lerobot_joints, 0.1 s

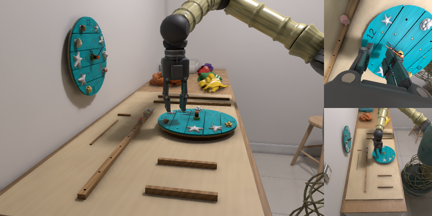R joints 126 33 56 109 -64 -71 -30, 684 -86 96, -1 0 -100, -100 -5 1, 36. Torso joints 472. Base. Camera 775 709 317, -6 -96 -28, -100 6 -1
{"j1.pos": 126.2, "j2.pos": 32.9, "j3.pos": 56.5, "j4.pos": 109.2, "j5.pos": -63.6, "j6.pos": -70.8, "j7.pos": -30.0, "grip.pos": 32, "t1.pos": 472.1, "forward.pos": 0.0, "left.pos": 0.0, "turn_left.pos": 0.0}

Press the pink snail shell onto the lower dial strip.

{"j1.pos": 123.0, "j2.pos": 33.5, "j3.pos": 58.8, "j4.pos": 104.2, "j5.pos": -65.4, "j6.pos": -73.4, "j7.pos": -52.4, "grip.pos": 32, "t1.pos": 471.5, "forward.pos": 0.0, "left.pos": 0.0, "turn_left.pos": 0.0}
